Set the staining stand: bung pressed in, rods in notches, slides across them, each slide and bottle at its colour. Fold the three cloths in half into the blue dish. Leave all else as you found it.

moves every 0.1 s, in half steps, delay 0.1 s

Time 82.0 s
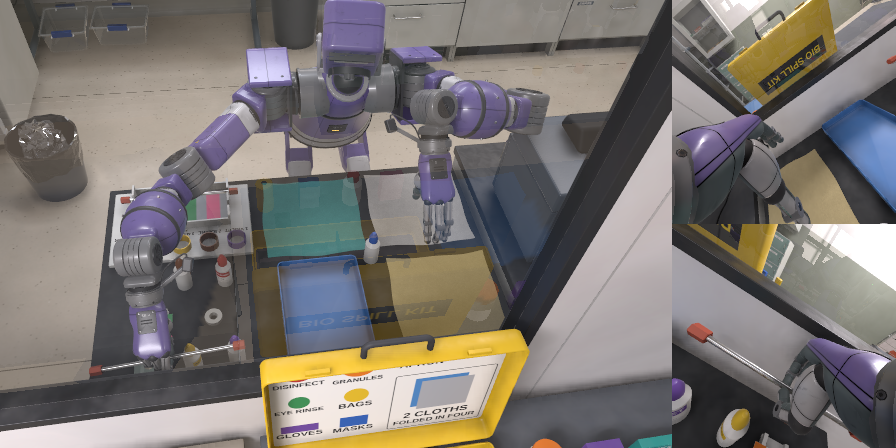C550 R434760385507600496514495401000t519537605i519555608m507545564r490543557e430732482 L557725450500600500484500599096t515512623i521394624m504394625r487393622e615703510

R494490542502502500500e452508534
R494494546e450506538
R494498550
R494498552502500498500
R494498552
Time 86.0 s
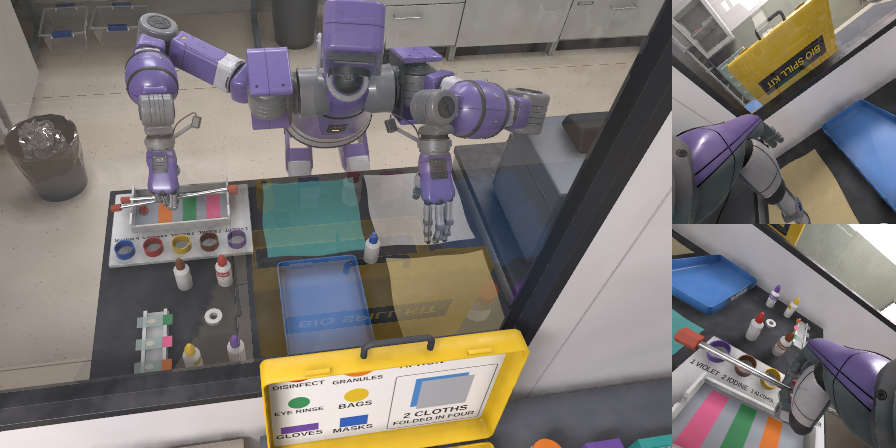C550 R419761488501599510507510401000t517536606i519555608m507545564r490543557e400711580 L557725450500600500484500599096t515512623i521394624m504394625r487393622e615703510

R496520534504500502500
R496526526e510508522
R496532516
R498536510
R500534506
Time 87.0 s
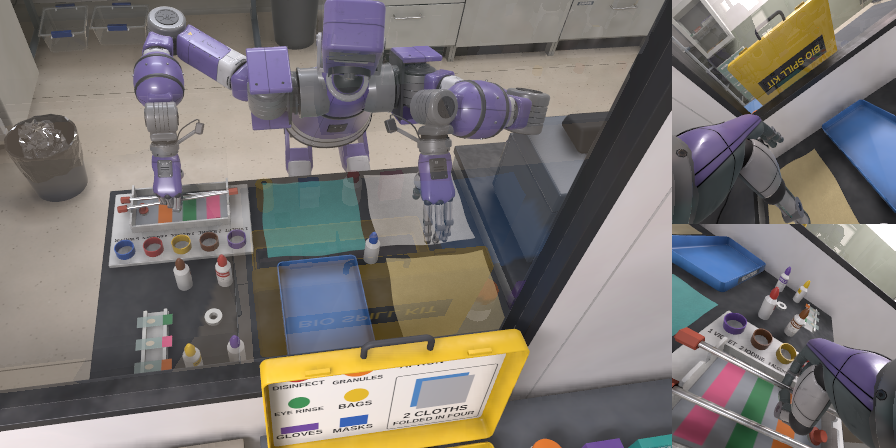C550 R418775497500599512507512401000t517536606i519555608m507545564r490543557e404712588 L557725450500600500484500599096t515512623i521394624m504394625r487393622e615703510

R500506500
R500502500
hold
hold
hold
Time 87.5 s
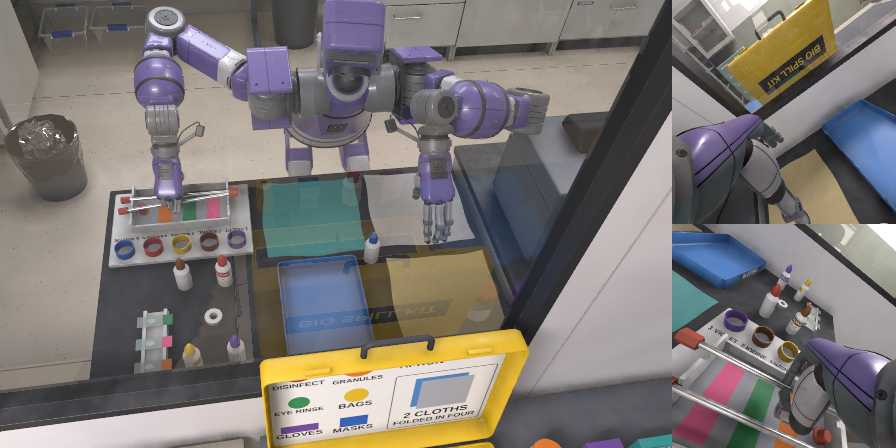C550 R418776498500599512507512401000t517536606i519555608m507545564r490543557e404712588 L557725450500600500484500599096t515512623i521394624m504394625r487393622e615703510

R500500500500502500500
hold
R500502500
R500502502500502502500
R500504502500502504500
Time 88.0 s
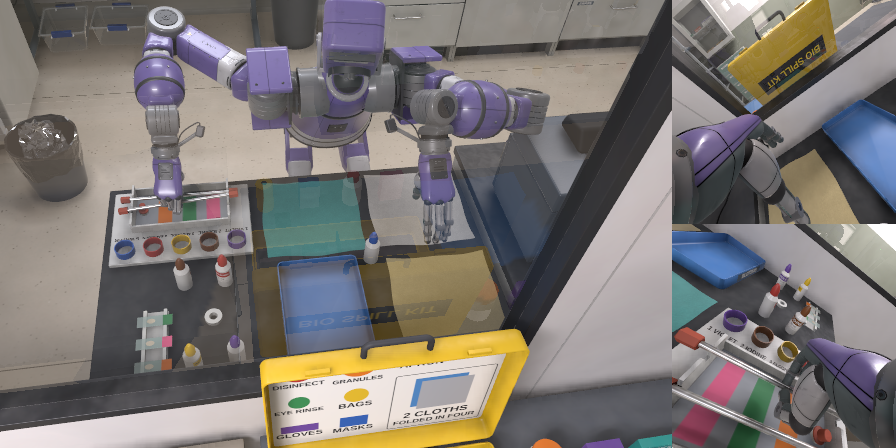C550 R418776498500599512506512401000t517536606i519555608m507545564r490543557e404712588 L557725450500600500484500599096t515512623i521394624m504394625r487393622e615703510

R500504502500502504500
R500504500500502502500
R500502500500502502500
R500502500498502502500
R500504500498502504500
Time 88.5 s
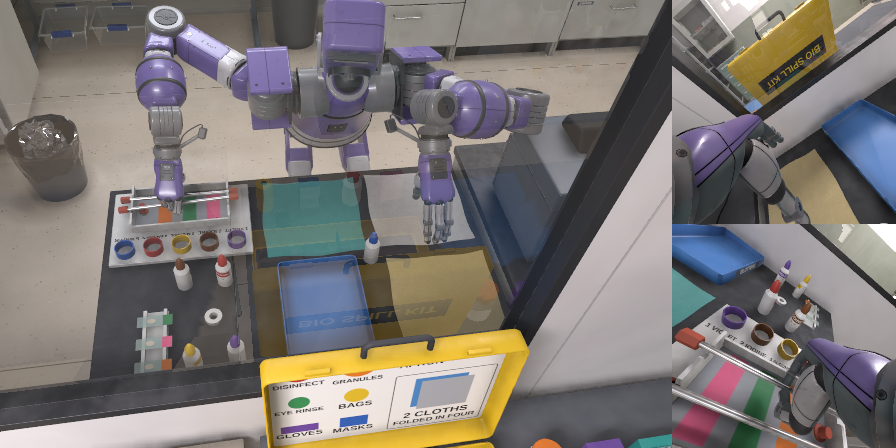C550 R417777498498599512504513401000t517536606i519555608m507545564r490543557e404712588 L557725450500600500484500599096t515512623i521394624m504394625r487393622e615703510

R500504500
R500504500500502502500
R500506500
R500508500
R500508500t501504498i501497499e498508500
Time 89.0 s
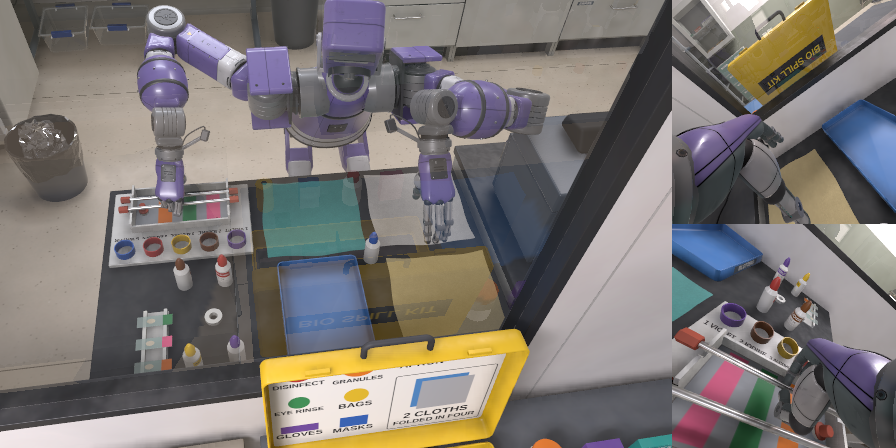C550 R417779498496599512502512401000t517536606i519555608m507545564r490543557e404712588 L557725450500600500484500599096t515512623i521394624m504394625r487393622e615703510

R500508502
R500508500
R500508500
R500508500
R500508500
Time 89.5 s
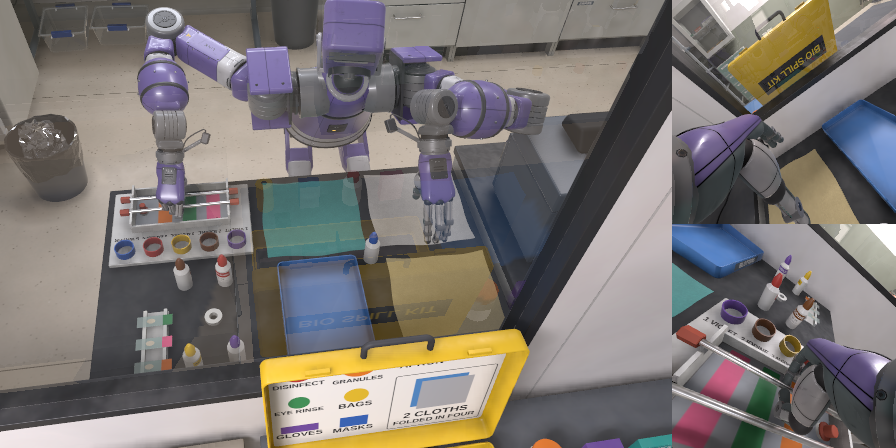C550 R417781498496599512502512401000t518537606i519556609m507545564r490543557e403713587 L557725450500600500484500599096t515512623i521394624m504394625r487393622e615703510

R500506500
R500506500
hold
R500502500
hold
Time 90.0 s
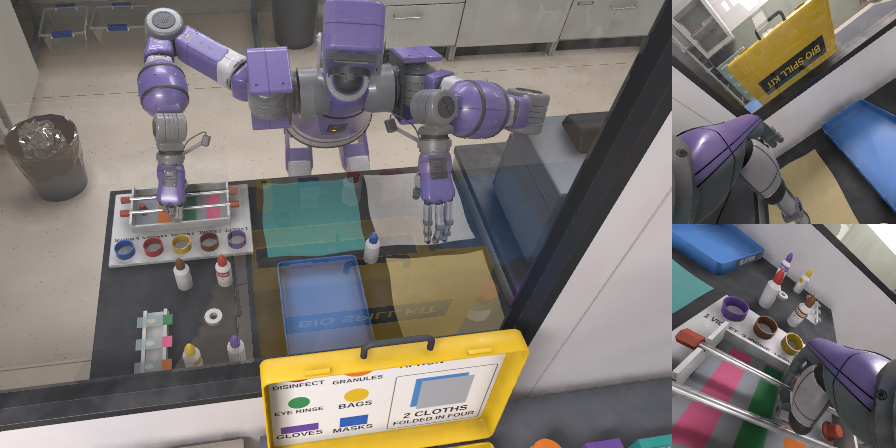C550 R417783498496599512502512401000t518537606i519555608m507545564r490543557e403713587 L557725450500600500484500599096t515512623i521394624m504394625r487393622e615703510

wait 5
Rt500501499i500498499
Rt500499500i500499500
Ri500501500
Rt500499500i500502500
Rt500498501i500503500
Rt500497502i500503500
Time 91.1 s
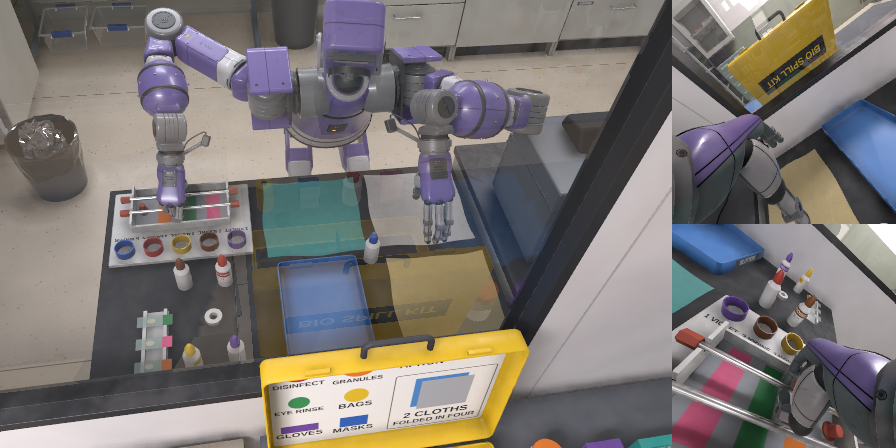C550 R417783498496599512502512401001t518535606i519557609m507545564r490543557e403713587 L557725450500600500484500599096t515512623i521394624m504394625r487393622e615703510

Rt500496500i500504500m500500501
Rt500499499i499504499m500499503r500499503
Ri499505500
hold
Ri499504501
